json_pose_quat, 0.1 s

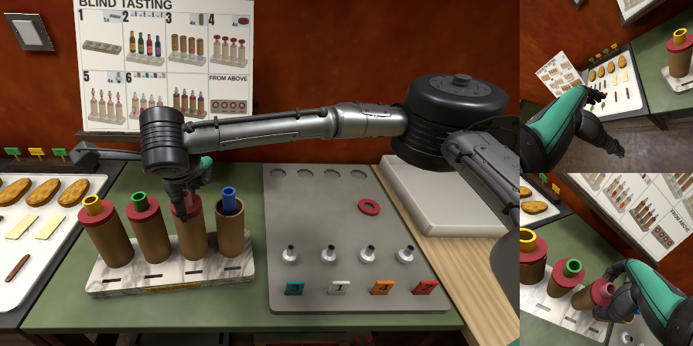R 499 -39 186, 0 1 -100, 97 -26 0, 55, tips 15 11 124, 24 82 125, 7 82 125, -10 43 56, -22 42 51. L 431 369 241, 0 0 -100, -100 0 0, 96, tips 15 12 123, 21 -106 124, 4 -106 125, -13 -107 122, -28 -104 102. Base. Head -22 33. Camera 125 -33 539, 72 -31 -62, -37 -93 4
{"right": {"position": [0.499, -0.039, 0.186], "rotation": [0.003, -0.793, -0.609, 0.000], "gripper": 0.055, "thumb": [0.015, 0.011, 0.124], "index": [0.024, 0.082, 0.125], "middle": [0.007, 0.082, 0.125], "ring": [-0.010, 0.043, 0.056], "little": [-0.022, 0.042, 0.051]}, "left": {"position": [0.431, 0.369, 0.241], "rotation": [0.000, 0.707, -0.707, 0.000], "gripper": 0.096, "thumb": [0.015, 0.012, 0.123], "index": [0.021, -0.106, 0.124], "middle": [0.004, -0.106, 0.125], "ring": [-0.013, -0.107, 0.122], "little": [-0.028, -0.104, 0.102]}, "base": [0.000, 0.000, 0.000], "head": [-0.376, 0.580]}

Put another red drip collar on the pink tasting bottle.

{"right": {"position": [0.499, -0.043, 0.209], "rotation": [0.003, -0.793, -0.610, 0.000], "gripper": 0.064, "thumb": [0.015, 0.005, 0.124], "index": [0.024, 0.088, 0.125], "middle": [0.007, 0.088, 0.125], "ring": [-0.010, 0.042, 0.057], "little": [-0.022, 0.041, 0.052]}, "left": {"position": [0.431, 0.369, 0.242]}, "head": [-0.374, 0.578]}
